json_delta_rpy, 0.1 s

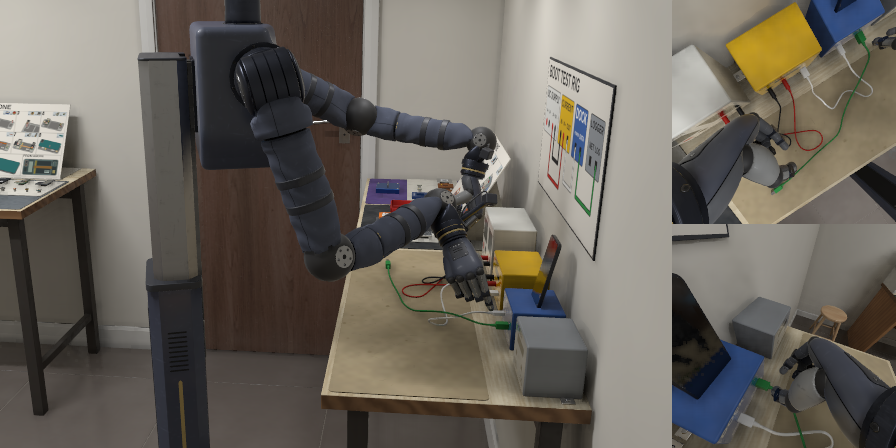R 503 -244 92, 43 -13 -90, -29 -96 0, 11, tips 15 29 124, 15 65 126, 7 43 74, -10 40 66, -22 39 60. L 531 69 150, -79 2 -61, -57 31 76, 10, tips 15 -29 124, 16 -65 126, 7 -43 74, -10 -40 66, -21 -39 60. Base. Camera -111 -1486 685, 22 93 -30, 97 -23 1

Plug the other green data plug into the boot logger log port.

{"right": {"position": {"x": -1.4, "y": 0.5, "z": 1.5}}}
